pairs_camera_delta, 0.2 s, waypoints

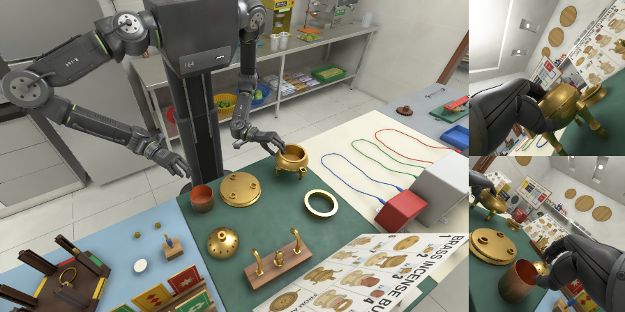R -170 63 768, 48 79 39, 72 -9 -69, 31, tips 13 17 105, 20 61 106, 5 61 105, -8 34 56, -18 32 50. L 177 -13 887, 68 72 12, -50 34 80, 30, tips 13 -18 105, 20 -64 105, 5 -57 105, -8 -34 55, -18 -33 50. Base. Camera 705, -4 -72 -69

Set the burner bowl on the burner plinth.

R: position x=+0 y=+0 z=+0 thumb thumb_x=+0 thumb_y=+0 thumb_z=+0 index index_x=+0 index_y=+0 index_z=+0 middle middle_x=+0 middle_y=+0 middle_z=+0 ring ring_x=+0 ring_y=+0 ring_z=-1 little little_x=+0 little_y=+0 little_z=+0 | L: position x=+0 y=+0 z=+0 rotation rx=+0.0 ry=+0.0 rz=+0.0 grip=-19 thumb thumb_x=+3 thumb_y=-31 thumb_z=-12 index index_x=-1 index_y=+16 index_z=-4 middle middle_x=-1 middle_y=+15 middle_z=-7 ring ring_x=+0 ring_y=+0 ring_z=-2 little little_x=+0 little_y=+0 little_z=-2 | base forward=+0 left=+0 turn_left=+0.0
